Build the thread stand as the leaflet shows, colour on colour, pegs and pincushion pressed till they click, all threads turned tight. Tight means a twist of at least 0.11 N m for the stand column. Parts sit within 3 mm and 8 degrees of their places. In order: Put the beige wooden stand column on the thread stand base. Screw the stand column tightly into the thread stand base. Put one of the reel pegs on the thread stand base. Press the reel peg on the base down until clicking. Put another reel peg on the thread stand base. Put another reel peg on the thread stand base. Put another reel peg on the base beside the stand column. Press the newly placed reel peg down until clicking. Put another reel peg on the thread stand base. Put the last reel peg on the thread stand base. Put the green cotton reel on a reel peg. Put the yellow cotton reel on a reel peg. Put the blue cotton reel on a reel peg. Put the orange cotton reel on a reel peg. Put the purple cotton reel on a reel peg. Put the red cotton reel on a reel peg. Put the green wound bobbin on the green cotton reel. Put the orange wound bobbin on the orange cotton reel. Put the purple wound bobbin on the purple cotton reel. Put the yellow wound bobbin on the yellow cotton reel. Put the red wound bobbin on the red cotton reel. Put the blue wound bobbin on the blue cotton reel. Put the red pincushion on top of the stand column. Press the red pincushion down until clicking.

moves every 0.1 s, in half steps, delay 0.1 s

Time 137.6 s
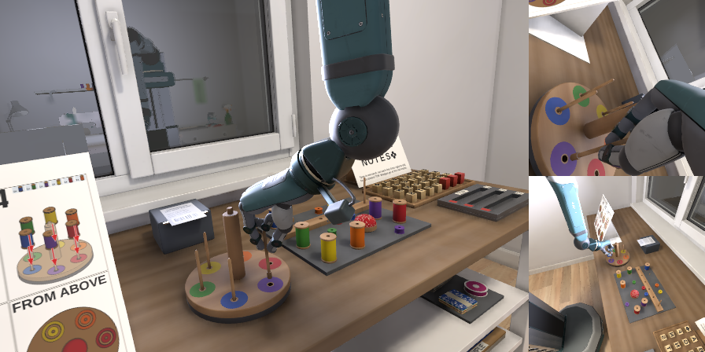C515 R495556360493595531406483530000t515538624i516556626m506544572e529422338

hold
hold
hold
R502506498
R504512498
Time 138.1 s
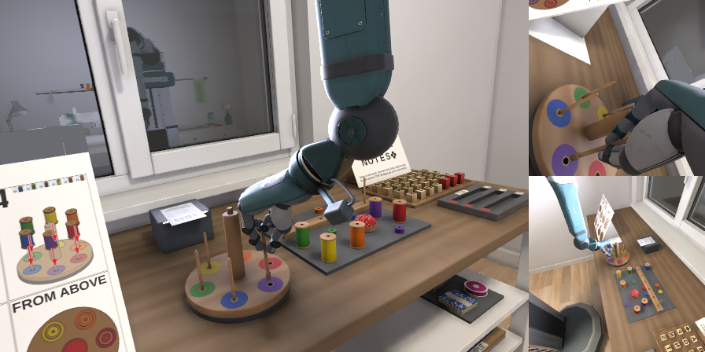C515 R495556360492595531406483530000t515538624i516556626m506544572e529422337

R502514500
R502512502
hold
R502502498
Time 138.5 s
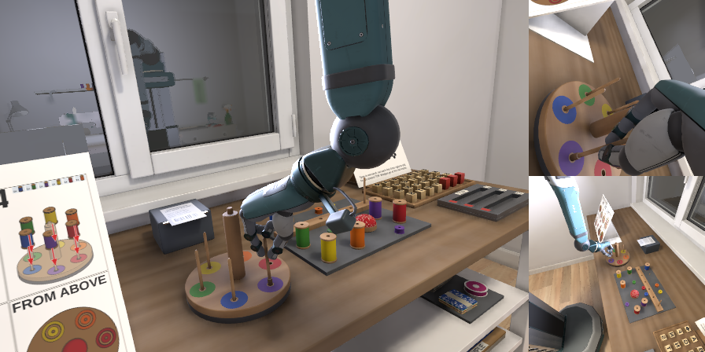C515 R496559360493595531406483530000t515538624i516556626m506544572e529424338

R504502496
R504504496
R502504498
R500506500
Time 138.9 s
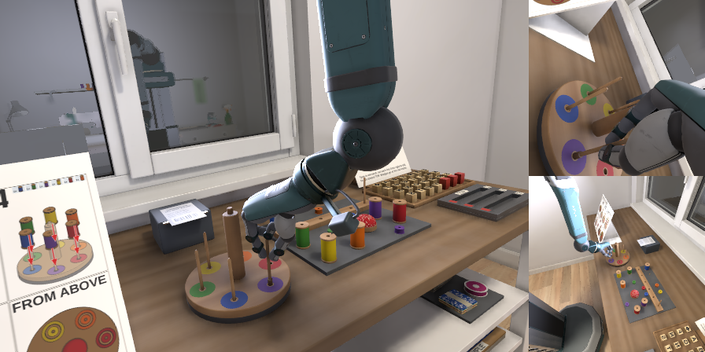C515 R496559359492595531406483530000t515539624i516556626m506544572e529425338

hold
hold
hold
R500508500t500501500i500499500
R500516500t500499500i500499500
